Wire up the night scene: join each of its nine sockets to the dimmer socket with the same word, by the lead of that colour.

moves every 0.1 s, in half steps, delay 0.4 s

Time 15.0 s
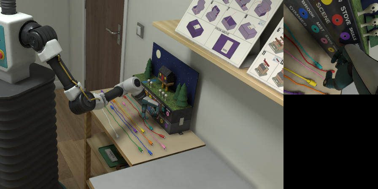C528 R533752650512590458591507541012t517527606i518565606m506543574r490540566l479539559e447704603

R500510506481498484500i499503501
R500510506483500485500
R498512505487500488500
R498512505492500495500
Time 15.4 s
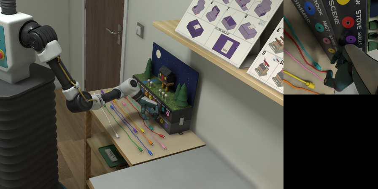C528 R534753650521581445591503540005t517532605i519560606m506543573r490540565l478540559e443708612

R498510505
R497504503
hold
hold
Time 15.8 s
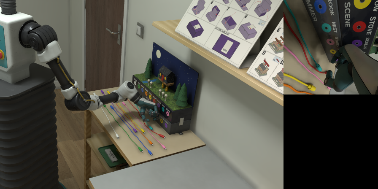C528 R535756651528572437591500541011t517529607i517566608m507543574r490540566l478539560e440711618

hold
hold
R499496498
hold
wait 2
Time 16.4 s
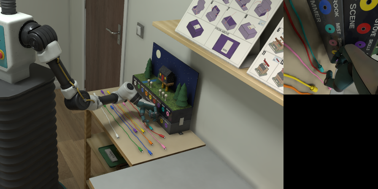C528 R534757652528572436591500541011t517529607i517566608m507543574r490540566l478539560e439711620

R499516487499478498500t500501500i500499500
R500532478499458498500t501503499i501497499m500500499r500500499l501501499
R498538479500464500500t500501500i500499500m499500500r499500500l501500500
R499526492t500502499i500498499
